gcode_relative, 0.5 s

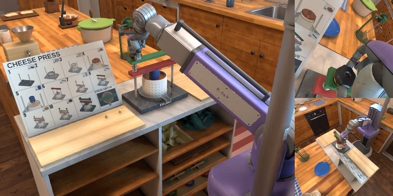R 634 192 228, 0 0 -100, 98 -18 0, 13, tips 15 24 104, 17 71 105, 7 32 70, -8 29 64, -17 31 56. Camera -384 698 698, 76 -42 -50, -50 -87 -3

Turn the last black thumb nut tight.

G91 G1 X-0.4 Y0.1 Z0.1 A0.0 B0.0 C0.0 S25.9
M100 (thumb) -5.3 -26.7 9.5
M100 (index) -4.9 27.0 9.2
M100 (middle) 0.0 1.5 7.2
M100 (ring) 0.9 -0.5 6.5
M100 (little) -0.7 0.0 3.7
